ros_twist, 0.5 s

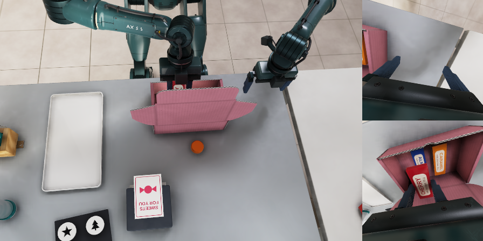R 522 -5 901, 33 -2 -94, 2 100 -1, 42. L 501 272 872, 0 0 -100, 0 100 0, 110. Base. Camera 907 -75 1635, -38 9 -92, 10 99 5

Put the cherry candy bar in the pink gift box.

right_twist: {linear: {x: 0.006, y: 0.000, z: -0.101}, angular: {x: 0.00, y: 0.00, z: 0.00}}
right_gripper: {position: 0.038}
left_twist: {linear: {x: 0.000, y: 0.000, z: 0.000}, angular: {x: 0.00, y: 0.00, z: 0.00}}
left_gripper: {position: 0.110}
cmd_vel: {linear: {x: 0.000, y: 0.000}, angular: {z: 0.000}}
